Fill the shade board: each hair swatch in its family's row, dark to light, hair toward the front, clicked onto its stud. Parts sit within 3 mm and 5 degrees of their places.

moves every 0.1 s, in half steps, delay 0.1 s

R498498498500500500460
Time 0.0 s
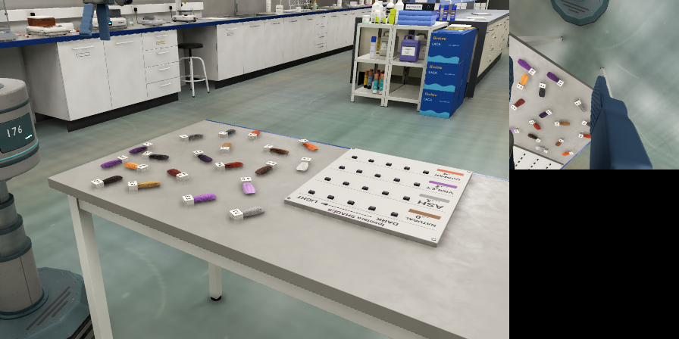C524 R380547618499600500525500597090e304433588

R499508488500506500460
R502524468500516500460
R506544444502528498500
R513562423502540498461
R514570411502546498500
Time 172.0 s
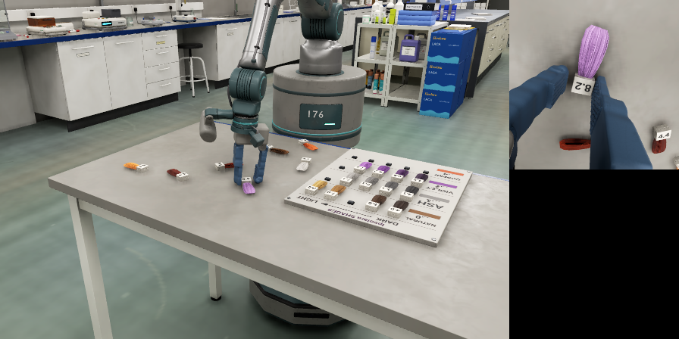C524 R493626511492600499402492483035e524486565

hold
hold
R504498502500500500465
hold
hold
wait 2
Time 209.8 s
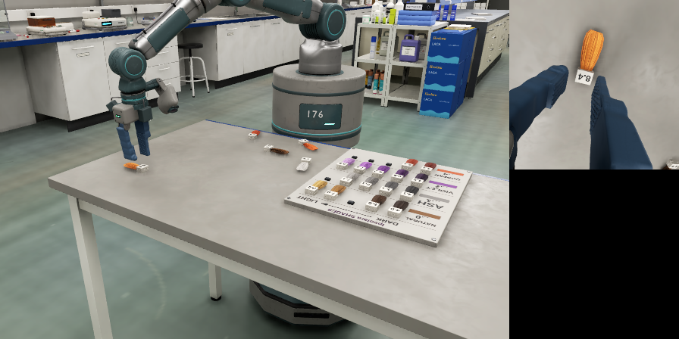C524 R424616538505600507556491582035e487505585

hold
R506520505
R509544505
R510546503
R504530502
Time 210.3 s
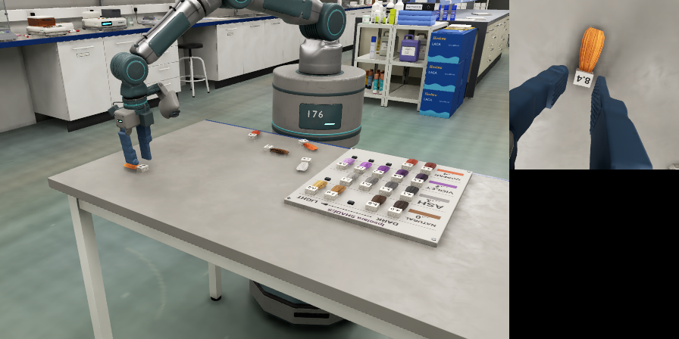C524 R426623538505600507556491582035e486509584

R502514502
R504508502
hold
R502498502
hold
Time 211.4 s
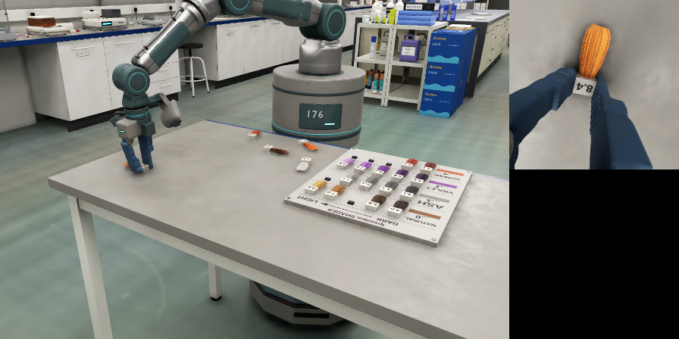C524 R425627538505600507556491582025e485511584

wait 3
R504466502
R504436502
R504424502
R502434502
R502458502
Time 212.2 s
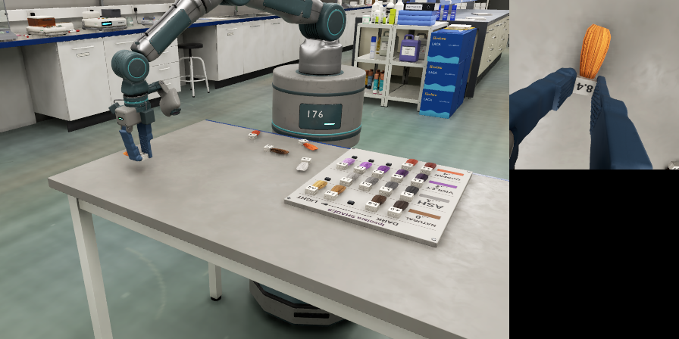C524 R426615538505600507556492582025e488502585

R502484502
hold
hold
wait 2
R504496502
hold
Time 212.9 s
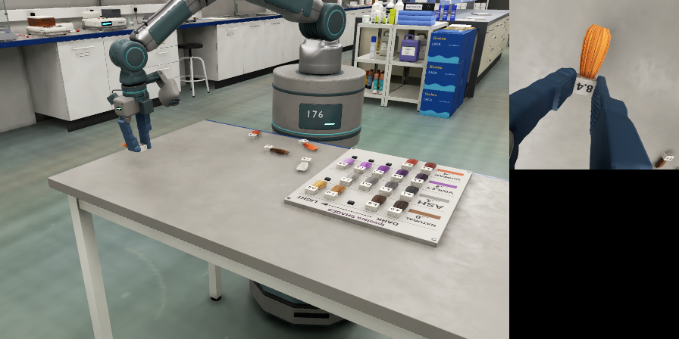C524 R426611538505600507556491582025e488501586

hold
hold
B499504496
B498510489
B497518481
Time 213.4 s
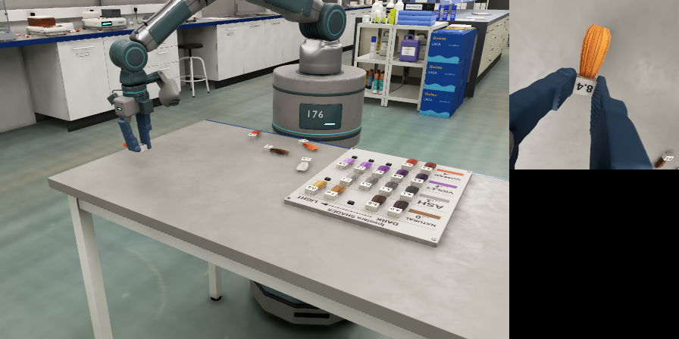C524 R426612540505600508557491581025e489501587

B496526473
B495533465
B494539458
B493545452
B492551446
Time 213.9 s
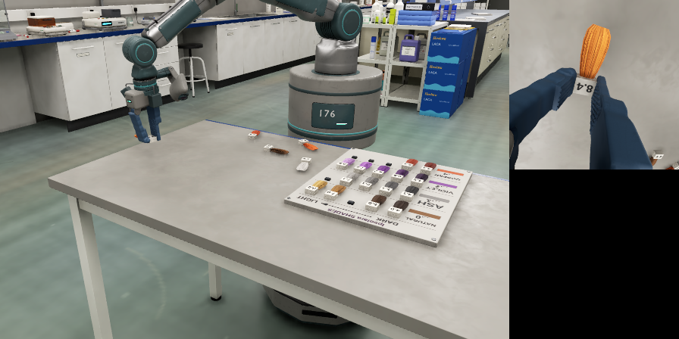C524 R430611562506600507568491573025e499500599

B492556441
B492560436
B492564432
B492567429
B491569427
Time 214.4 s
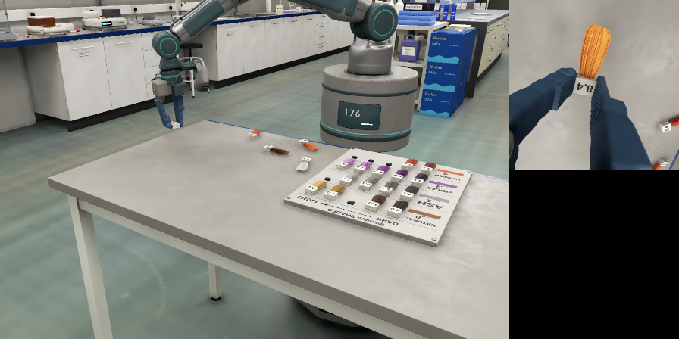C524 R446611597508600505584491554025e522501616

B491570425
B491571424
B491570425
B491569427
B492567429
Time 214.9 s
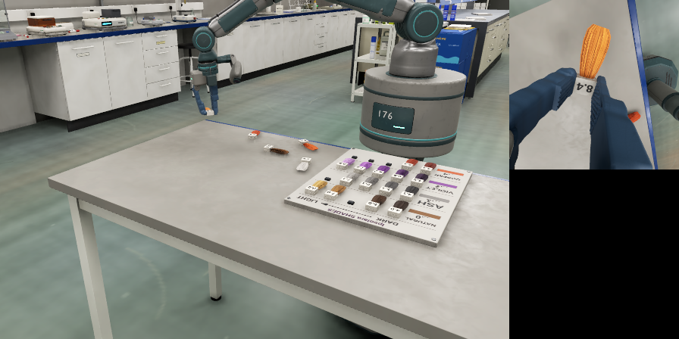C524 R473611632509600502596491528025e551501629

B492565432
B492561435
B492556440
B493551445
B494546451
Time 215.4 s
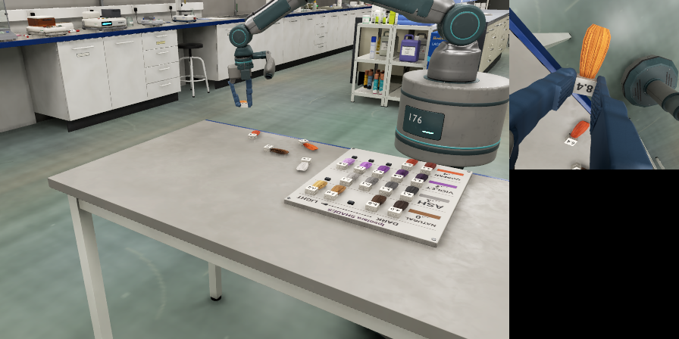C524 R503611654509600500600491504025e578501633

B494540458
B494533465
B496526472
B497519480
B498512488
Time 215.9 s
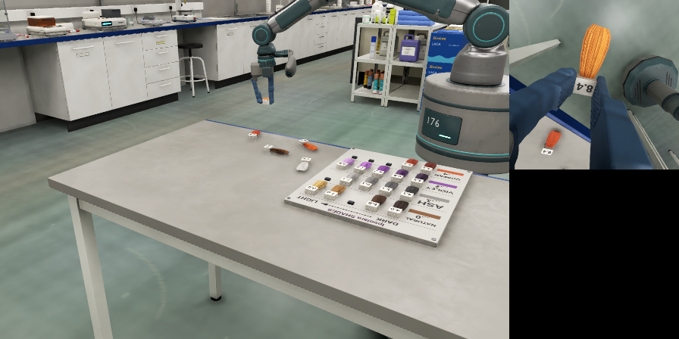C524 R520611662509600499599491492025e592501632

hold
hold
hold
hold
hold
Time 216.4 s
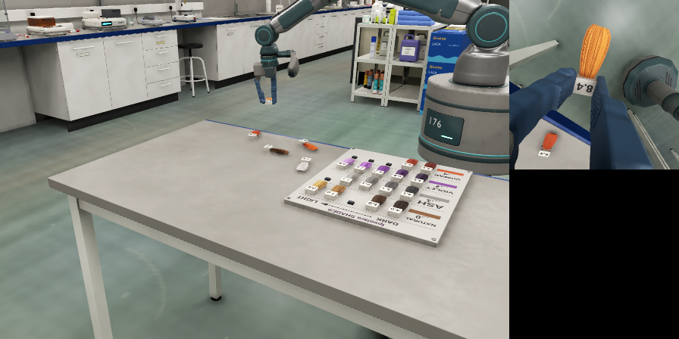C524 R521612662509600499599491491025e593501631

hold
hold
R504502498
R505506494
R513506477500502500500
R523500456500506500500
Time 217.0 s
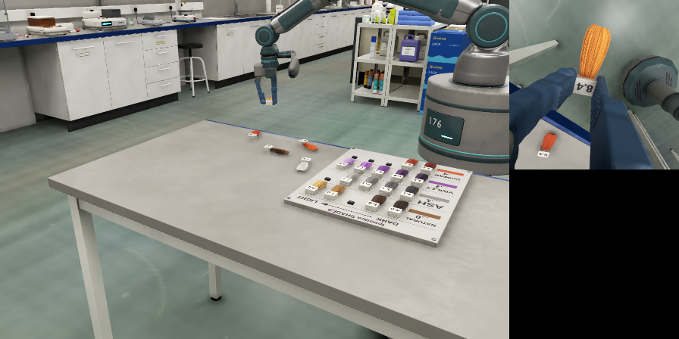C524 R522613661509600499599491491025e593500631

R536496432500510500500
R544494414500510500500
R547496407500510500500
R549496407498512500500
R549498407498512500500
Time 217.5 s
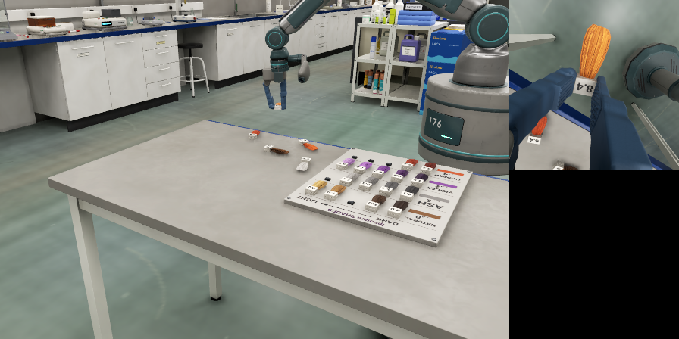C524 R532613641508600499598492482025e597485619

R547498407498512500500
R547498405498512498500
R549496405498512498500
R549496407498512500500
R549496407498512500500
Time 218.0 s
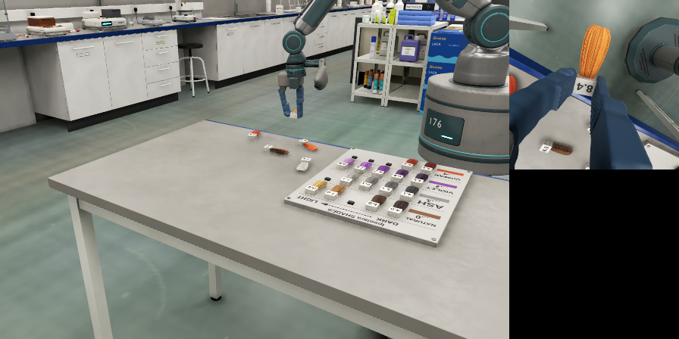C524 R545613615509600498595491470025e601474606

R547498405498512500500
R547498405498512500500
R547498407498512500500
R549496407498512500500
R549498405498512500500
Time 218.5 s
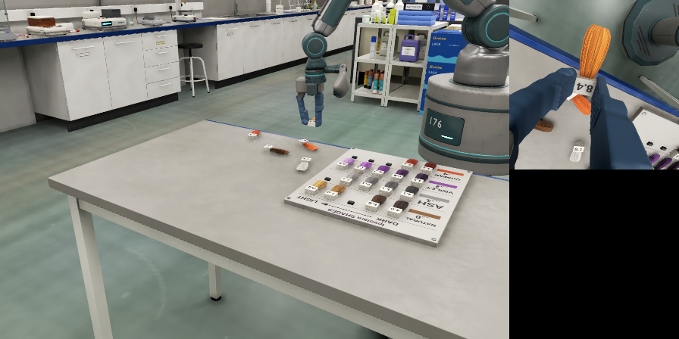C524 R557613590508600497591491459025e605468592

R547498405498512500500
R547498407498510498500
R547496407498510498500
R549496405498512500500
R549500407498512500500
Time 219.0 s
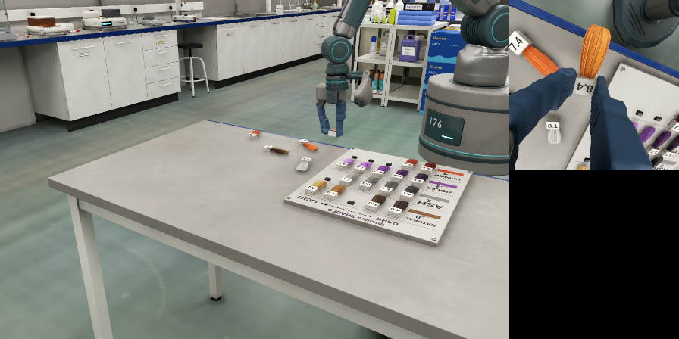C524 R570613564509600496586491449025e610465576

R541506420496510500500
R531512439496508500500
R518520462
R510522481498502500500
R505514493
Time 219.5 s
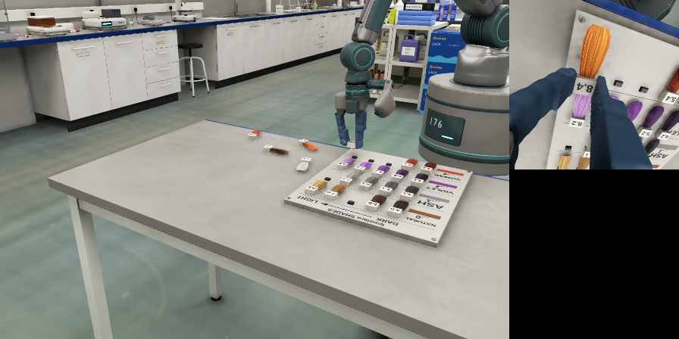C524 R578617547508600495582490443025e611467566

hold
hold
hold
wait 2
R500498502
hold
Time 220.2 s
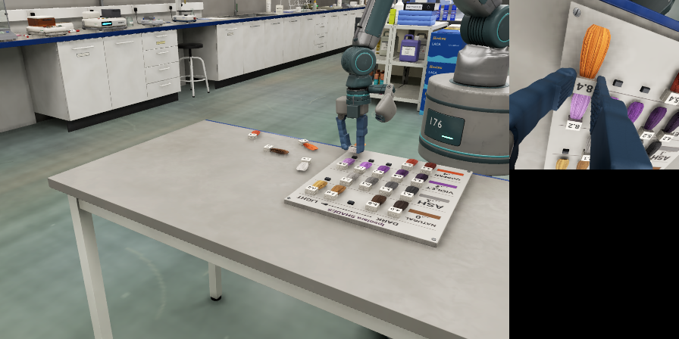C524 R578618547508599494582490443025e611467566

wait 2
R502500500
R504504500
R506508501
R508510501
R506508501
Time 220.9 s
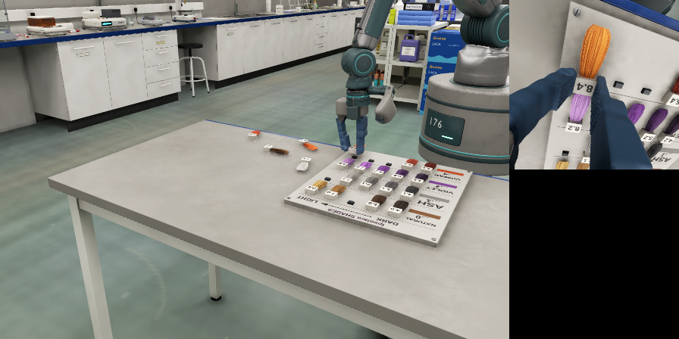C524 R579620547508599494582490443025e610469566

R504508500
R504508500
R502508500
R502508500
R502510500
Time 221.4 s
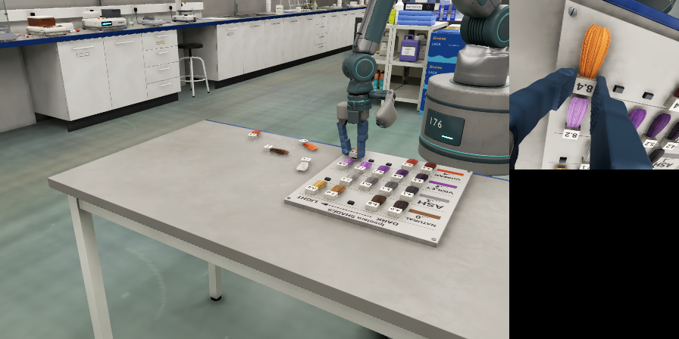C524 R580622547508599494582490443025e609470565

R500512502
R500512502
R500516502
R500498500500500500500
hold
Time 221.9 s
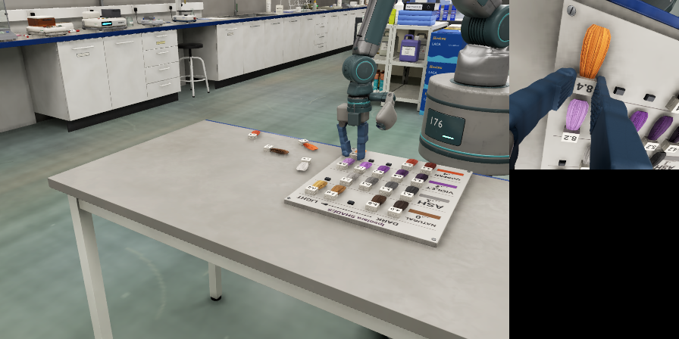C524 R580623547508600495582490443025e608471564

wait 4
R500498502
R500496502
R500494502
hold
hold
R502496500500500502510
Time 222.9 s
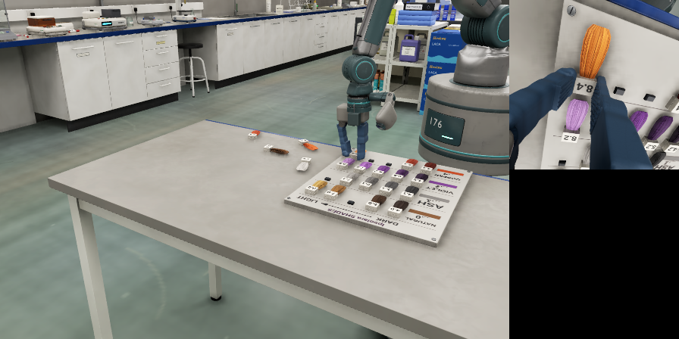C524 R580623547509599494582490443025e608471565

hold
hold
hold
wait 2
R500476502
R498456504500504500500
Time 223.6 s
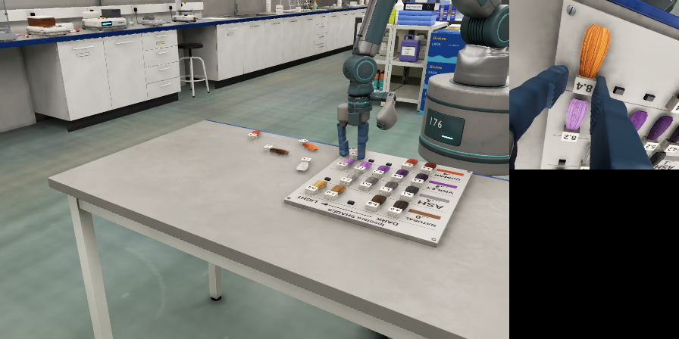C524 R580623547508600494582490443035e610469565

R481446510500514500500
R462452518500528500500
R435470525500544500500
R416490531500554500500
R407498536500560500500
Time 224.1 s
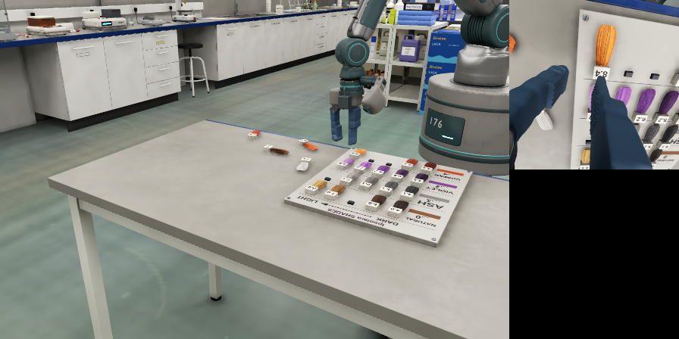C524 R568612551506600492564490424035e610467572

R407498536500560500500
R407496536500560502500
R407496536500560502500
R408496534500562502500
R408498534500562502500
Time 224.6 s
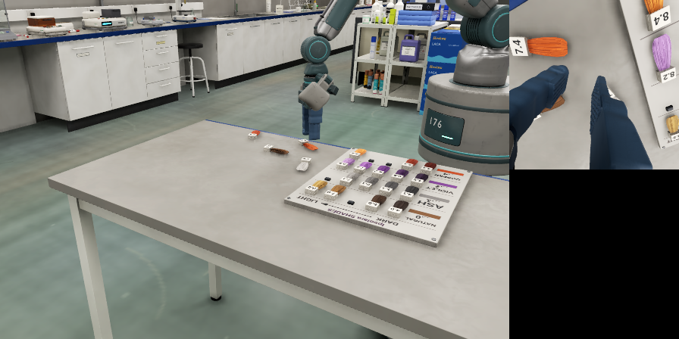C524 R542612560502599490512490401035e600476580

R408498534502560502500
R412496534502558502500
R422496529502552502500
R437498525500542502500
R454510517500532502500
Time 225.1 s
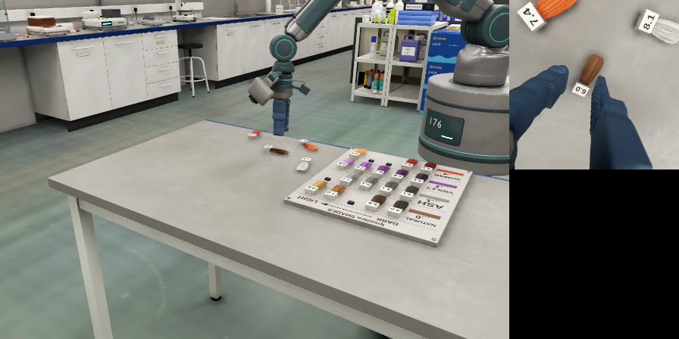C524 R518612569497600491459491409035e593487584

R471520511502522502500
R485516504502510502500
hold
hold
hold
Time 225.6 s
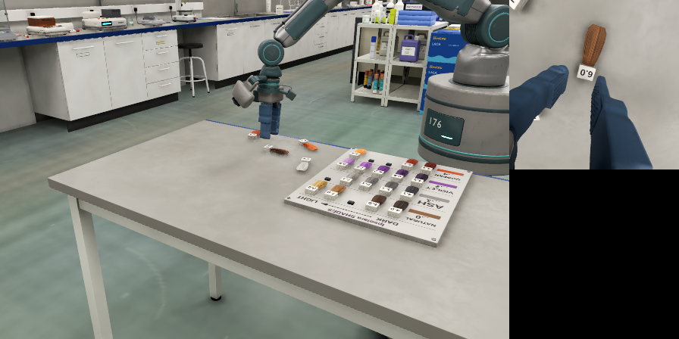C524 R512616572496600492447491416035e590492585

hold
hold
R504498496
hold
hold
hold
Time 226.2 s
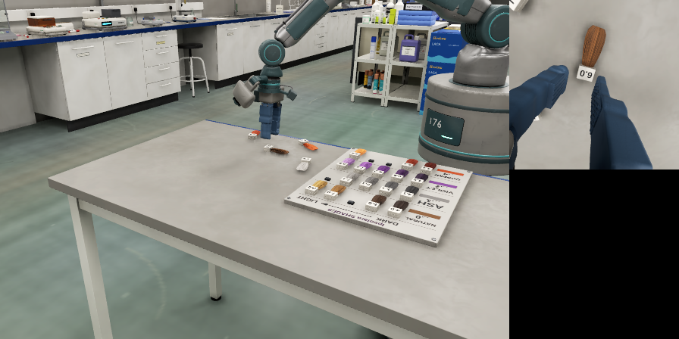C524 R512616571495600492447491415035e590492585

R503522492
R503546488500502500500
R503548490
R502532496
R504516498
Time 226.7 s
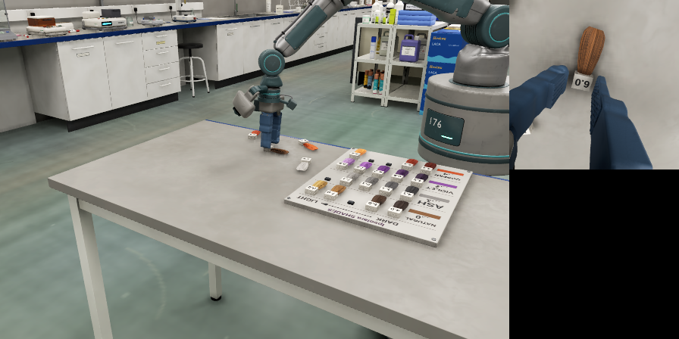C524 R512625570496600492447491416035e588499583

R504506500
R502500500
hold
hold
R502496498500500500465
hold
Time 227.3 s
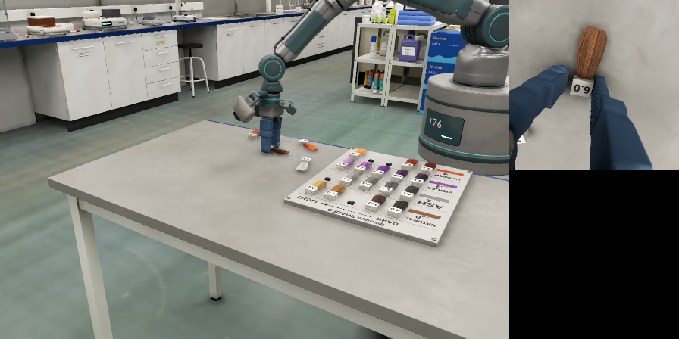C524 R512627570495600492447491416035e587500583

hold
hold
hold
hold
R502478498
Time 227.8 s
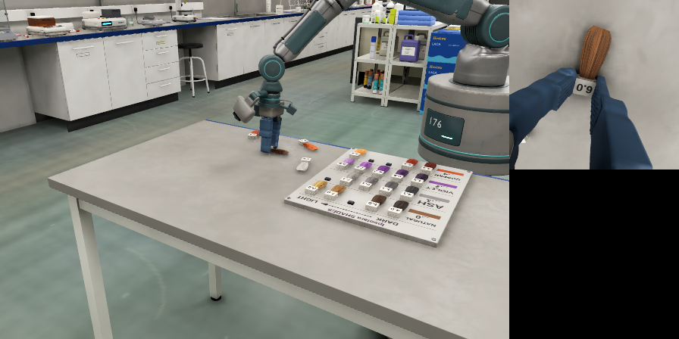C524 R512626570496600492447491416025e587500583

R505458494500498500500
R515446476500488500500
R530450453500478500500
R541458424500466500500
R551470403500456500500
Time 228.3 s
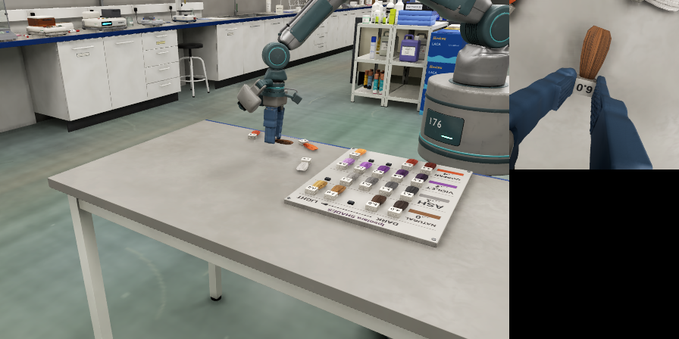C524 R517615560496600491461491408025e593489578

R557480394500452500500
R557484394500452498500
R556488396500452498500
R556496396500450498500
R557496394498450500500
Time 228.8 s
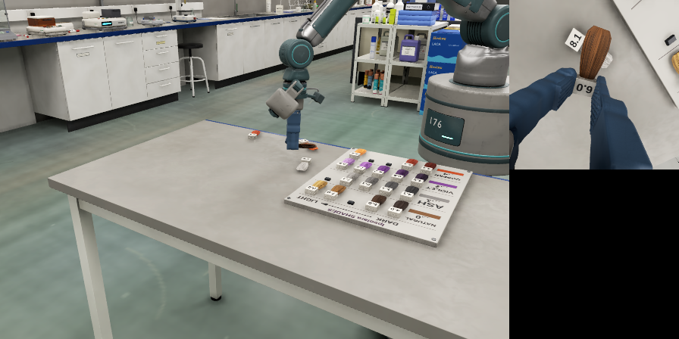C524 R532612531501600492507492401025e599485563

R557496394498452500500
R556496396498452500500
R554496396498452500500
R556496398500452500500
R556498398500452500500
